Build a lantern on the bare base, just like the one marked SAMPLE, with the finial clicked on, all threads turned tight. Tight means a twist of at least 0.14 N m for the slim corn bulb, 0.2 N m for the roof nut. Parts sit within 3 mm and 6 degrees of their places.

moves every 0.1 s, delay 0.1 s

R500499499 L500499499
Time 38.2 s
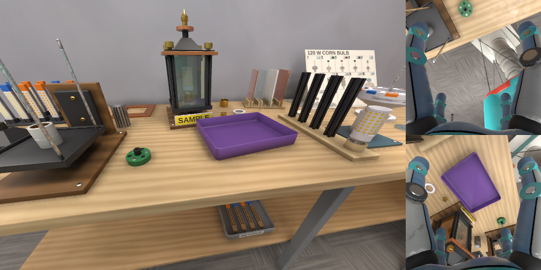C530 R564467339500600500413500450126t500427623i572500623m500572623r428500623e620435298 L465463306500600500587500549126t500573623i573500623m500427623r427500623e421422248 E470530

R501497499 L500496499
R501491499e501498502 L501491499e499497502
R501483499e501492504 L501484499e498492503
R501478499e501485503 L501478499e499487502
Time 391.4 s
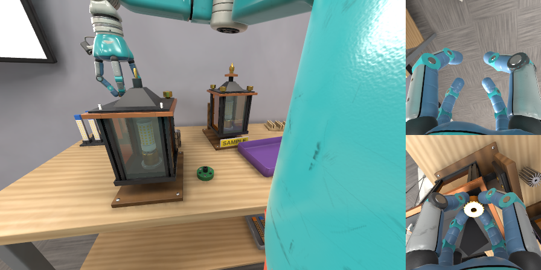C524 R445511348500600500582500557024t500482624i519500623m500519622r481500622e518463354 L414494187500600499559500419041t500527624i527500623m500472623r473500623e413449115 E443524

R502498502500455499500t500491499i508500500m500508500r493500499
R501498500500448500500t500491499m500506500r491500500
R501497500500446500500i505500500r491500501
R501497500501447500500t500498500r497500501
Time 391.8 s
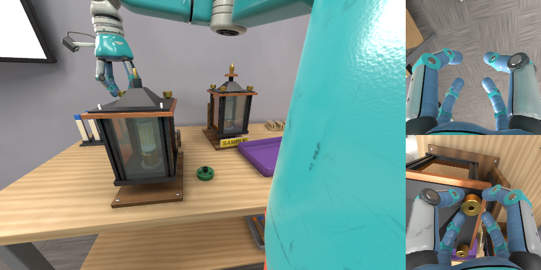C524 R446511349500600500528500596039t500473623i525500623m500525622r474500622e518464354 L414494187500600499559500419041t500527624i527500623m500472623r473500623e413449115 E443524

R501498500500447500500m500501501r500500501e501499500
R501498499500448500500
R500498499500447500500
R500498499500446500500
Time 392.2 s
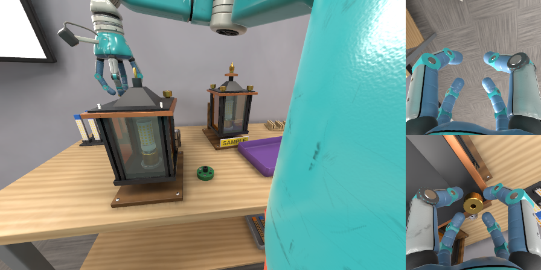C524 R445510348500600500441500581040t500473623i526500623m500526623r474500623e518464354 L414494187500600499559500419041t500527624i527500623m500472623r473500623e413449115 E443524

R501499500500447500500
R501499500500448500500e500499500
R501498500500447500500
R501498500501446500500
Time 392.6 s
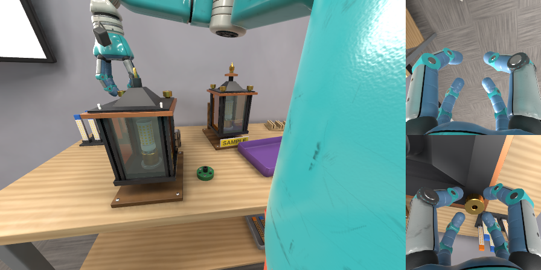C524 R446510349500600500403500524040t500473623i526500623m500526623r474500623e518464354 L414494187500600499559500419041t500527624i527500623m500472623r473500623e413449115 E443524

R501499500501446500500
R500499499500447500500
R500498499500448500500
R501498499500447500500e500499500
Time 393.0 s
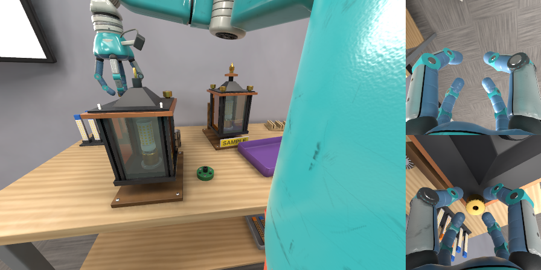C524 R446510349500600500422500438040t500473623i526500623m500526623r474500623e518466354 L414494187500600499559500419041t500527624i527500623m500472623r473500623e413449115 E443524

R501499499500447500500
R501499500500447500500
R501499500500447500500
R500499500501446500500t500505500i495500500m500495500r505500500e501500500
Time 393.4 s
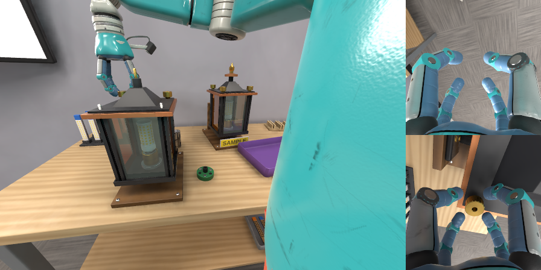C524 R446511349500600500492500400039t500474623i526500623m500526623r474500623e518466354 L414494187500600499559500419041t500527624i527500623m500472623r473500623e413449115 E443524

R500499499501446500500
R501499499500447500500i495500500m500494500r505500500
R501501500500447500500t500505500i495500500m500494500r505500500
R501500500500453500500i495500500m500494500r505500500
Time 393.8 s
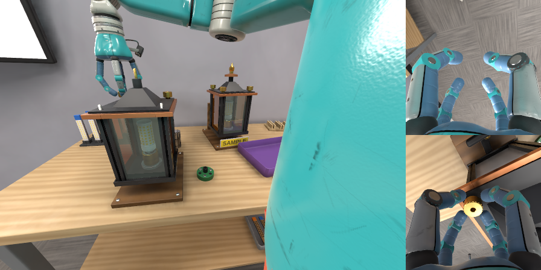C524 R446511349500600500566500425027t500480623i520500623m500520624r479500623e518467354 L414494187500600499559499419041t500527624i527500623m500472623r473500623e413449115 E443524

R501499499500461500500t500505500i495500500m500494500r505500500e501499500
Rt500505500i495500500m500499500r500500499
R501498500500507500500t500505500i495500500r499500499
R501499501500529500500t500499500i495500500
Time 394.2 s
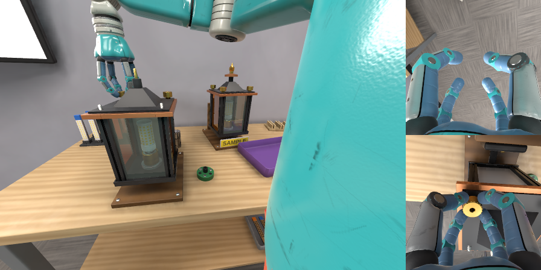C524 R446511349500600500575500434022t500484624i516500624m500519624r479500623e518467354 L414494187500600499559500419041t500527624i527500623m500472623r473500623e413449115 E443524

R501499500500542500500t500501500i498500500m500497499r501500500
R501499499500549500500t500510495i487500493m500483492r515500494
R500498499500550500500t500520489i475500483m500471483r527500485e501498500
R499498499500550500500t500521487i471500479m500468479r530500481
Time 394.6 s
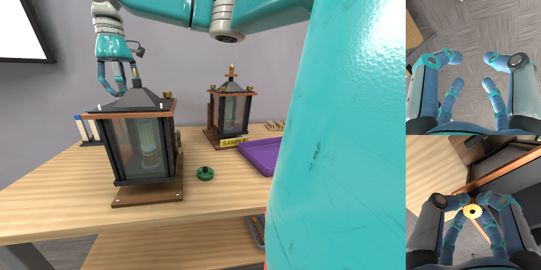C524 R446512349501600500511499401018t500487622i513500623m500518624r481500623e518468354 L414495187500600499559500419041t500527624i527500623m500472623r473500623e413449115 E443524

R499498499500550501500t500520487i471500479m500467477r531500480
R499497500500550501500t500521486i470500477m500464474r532500478
R498497500500550500500e500496499
R498497501500550500500m500465474
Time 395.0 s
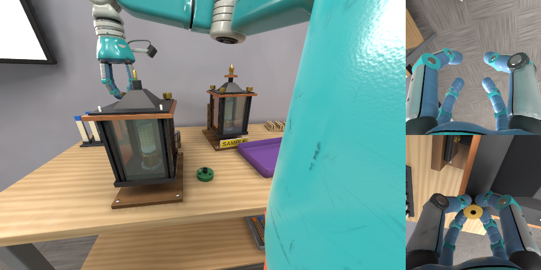C524 R446512348501600499439500420017t500487622i513500622m500518624r482500622e518466354 L414494187500600499559500419041t500527624i527500623m500472623r473500623e413448115 E443524

R498497501501550501500
R498497502501550501500
R498497503500550500500
R498497504500551500500e498496499
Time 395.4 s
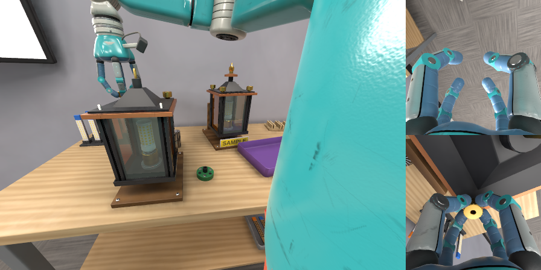C524 R446512348501600499403500474017t500487622i513500622m500518623r482500622e517466354 L414494187500600500559500419041t500527624i527500623m500472623r473500623e413449115 E443524

R499497504501552501500e501495500
R499497505501551501500e500497500
R500497505500551500500e500499500
R500497505500551500500e502497500
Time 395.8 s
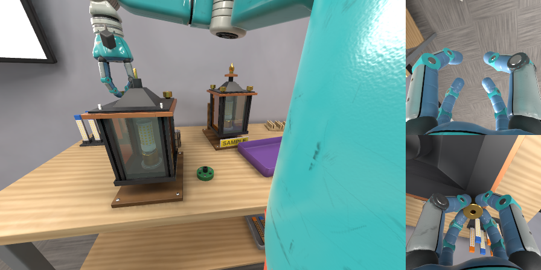C524 R445512347500600499418501557017t500487622i513500622m500517623r482500622e518465354 L414494187500600500559500419041t500527624i527500623m500472623r473500623e413449115 E443524

R501497506501551500500i470501477r532501478
R502497506501551500500i470501477r532501478
R502497505501551500500i470501477r532501478
R503497505500551500500i470501477r532502478
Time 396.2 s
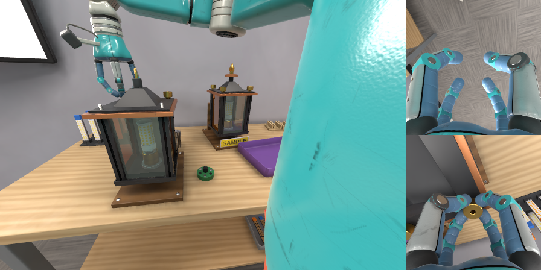C524 R445512347500600500480500598017t500487622i513500622m500517623r482500622e517465354 L414494187500600499559500419041t500527624i527500623m500472623r473500623e413449115 E443524

R504497505500551500500i470502477r532502477
R504497504501551500500i470502477r532502477e502495500
R505497504501551500500i470502477r532502477e503494500 Le500500500
R505497503500547500500t500511494i483501491m500480490r518501491
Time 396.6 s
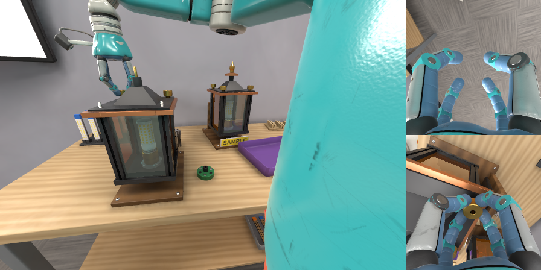C524 R445512348500600500553500585017t500487622i513500622m500517623r481500622e518464354 L414494187500600500559500419041t500527624i527500623m500472623r473500623e413449115 E443524

R505497502500538500500t500501500i499500500m500499500r501500500
R505497502500525500500t500499500i501500500m500501500r499500500
R504498501500511499500t500498500i502500500m500503500r498500500
Rt500498499i502500499m500504500r497500500
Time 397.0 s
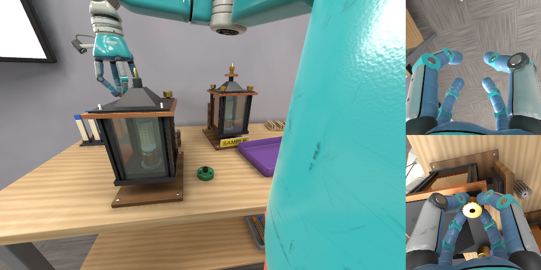C524 R445511348500600500576500565023t500483624i516500624m500519624r479500623e518463354 L414494187500600499559499419041t500527624i527500623m500472623r473500623e413449115 E443524

R503499500500500500500t500493499i509500499m500508500r492500500
Rt500491499i512500499
Rt500491499i509500500r496500500
Rt500496500r499500500
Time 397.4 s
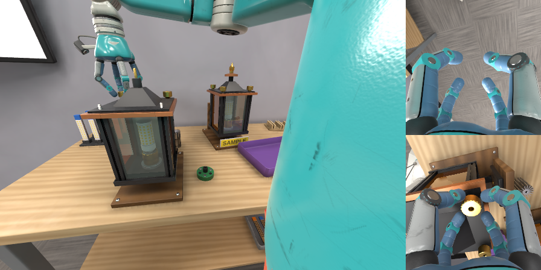C524 R446512349500600500577500564038t500474622i525500623m500526624r473500623e518464354 L414494187500600499559500419041t500527624i527500623m500472623r473500623e413449115 E443524

R500498499500491500500t500500501r501500500
R500498499500478500500
R500498499500466500500
R500498500500456500500
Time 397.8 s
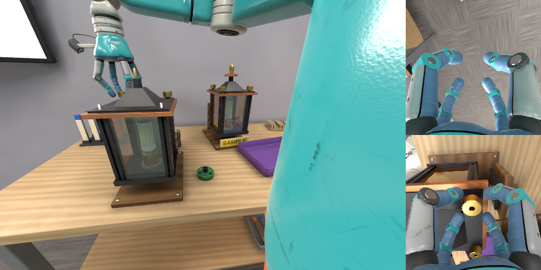C524 R445511348500600500546500589039t500474623i526500623m500527624r474500623e518464354 L414494187500600499559500419041t500527624i527500623m500472623r473500623e413449115 E443524

R500498500500451500500e500500500
R500497499501450500500
R500497499501451500500
R501499499500450500500
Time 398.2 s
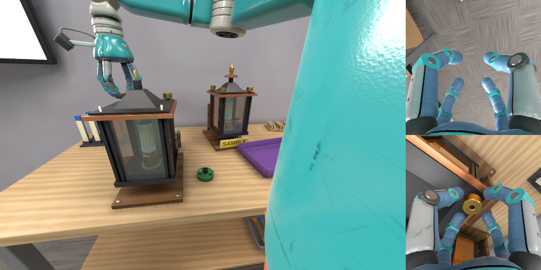C524 R445512348500600500472500596039t500474623i526500623m500527624r474500623e517465354 L414495187500600499559500419041t500527624i527500623m500472623r473500623e413449115 E443524

R500499499500449500500
R500499499500450500500e498498499
R500498499500450500500
R501498500500450500500
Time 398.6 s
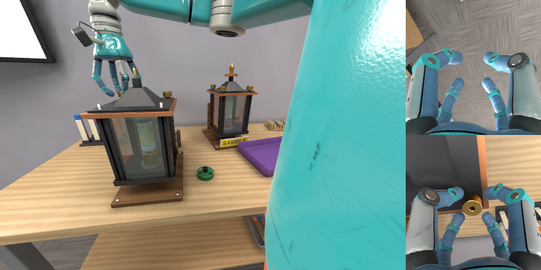C524 R445510348500600500413500549039t500474623i526500623m500527624r474500623e517464354 L414493187500600500559500419041t500527624i527500623m500472623r473500623e413448115 E443524

R501498500500450500500
R500499499501450500500
R500499499501450500500
R500499499500450500500e500499500
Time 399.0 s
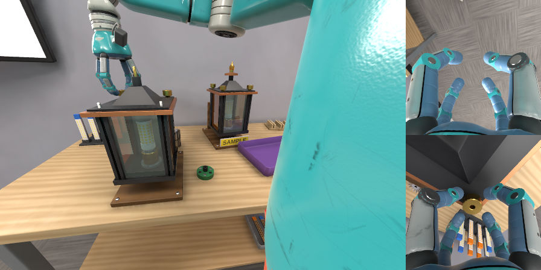C524 R445510348500600500403500475039t500474623i526500623m500527624r474500623e517465354 L414493187500600499559500419041t500527624i527500623m500472623r473500623e413449115 E443524

R501499500500451500500
R501498500500451500500
R501499499500450500500
R500498499501449500500
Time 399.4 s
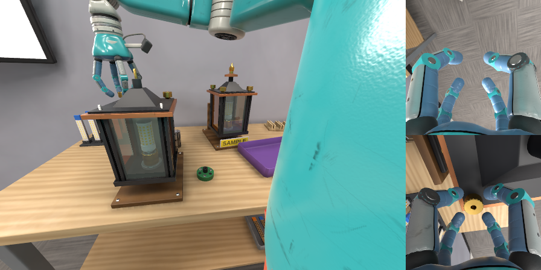C524 R445511348500600499439499421039t500474623i526500623m500527624r474500623e517466354 L414494187500600499559499419041t500527624i527500623m500472623r473500623e413449115 E443524

R500499499501449500500
R501499499500450500500t500502499i499500500m500497499r501500500e501499500
R501499500500450500500t500506499i496500500m500494499r505500500
R501499500501450500500t500505500
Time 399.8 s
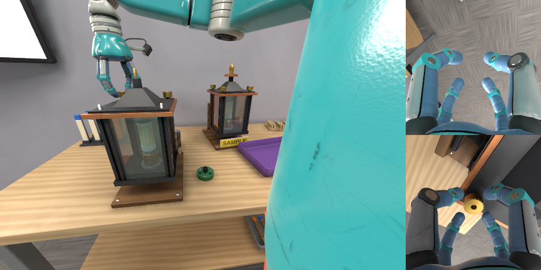C524 R445511348500600500521500402033t500477623i525500623m500523623r476500623e517466354 L414494187500600499559500419041t500527624i527500623m500472623r473500623e413449115 E443524

R501500500500450500500t500504500i496500500m500495500r505500500
R500500500500450500500t500504500i496500500m500496500r505500500
R500500499500457500500t500505500i496500500m500496500r505500500
R501499499500465500500i496500500m500495500r505500500e502498500
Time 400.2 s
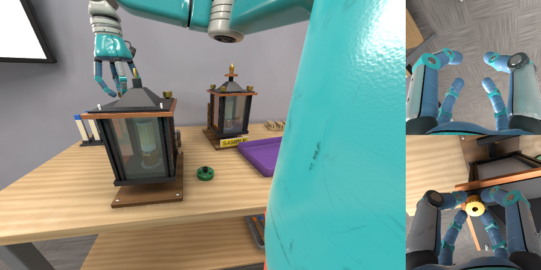C524 R445512348500600500575500433025t500482623i521500623m500520623r481500623e517468354 L414494187500600499559500419041t500527624i527500623m500472623r473500623e413449115 E443524

R501498500500487500500t500504500i496500500m500501500r505500500
R501498500500513500500t500499500i501500500m500501500r505500500
R500499500500533500500t500499500i501500500r503500500
R501499500500544500500t500507497i489500495m500487495r510500495
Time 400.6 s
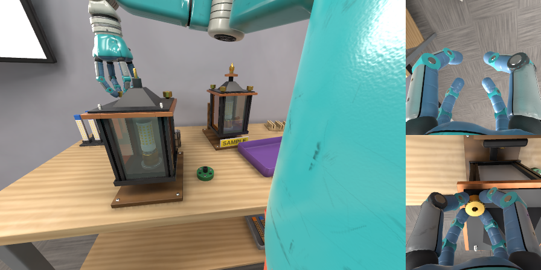C524 R445512348500600500560499420024t500483623i521500623m500520623r484500624e517467354 L414494187500600499559500419041t500527624i527500623m500472623r473500623e413449115 E443524

R501499500500549500500t500516492i477500488m500476488r521500487
R501499500500550500500t500522487i470500481m500469481r529500479
R501498499500550500500t500519488i473500483m500473483r526500482e501498500
R501498499500550500500t500519488i473500483m500473483r526500482
